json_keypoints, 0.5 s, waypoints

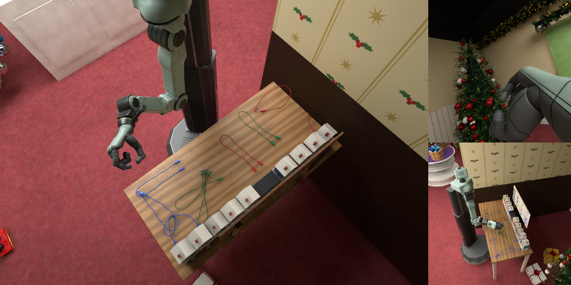R 578 -23 545, 67 64 -38, 73 -48 49, 11, tips 22 35 129, 23 77 131, 8 52 89, -13 48 80. Base. Camera 805 356 1485, -37 -11 -92, -19 98 -4
{"arm": {"points": [497.4, -99.3, 590.6, 566.7, -15.3, 537.9, 589.0, -29.8, 552.8], "thumb": [21.8, 35.2, 128.6], "index": [23.5, 77.2, 130.7], "middle": [8.2, 52.3, 89.3], "ring": [-13.4, 48.2, 80.1]}, "base": [0.0, 0.0, 0.000]}

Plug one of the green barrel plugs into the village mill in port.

{"arm": {"points": [519.9, -40.6, 480.5, 528.6, 45.6, 396.1, 558.5, 44.5, 403.6], "index": [23.4, 77.6, 130.7], "middle": [8.2, 51.9, 88.7], "ring": [-13.4, 48.2, 80.2]}, "base": [0.1, 0.0, 0.000]}
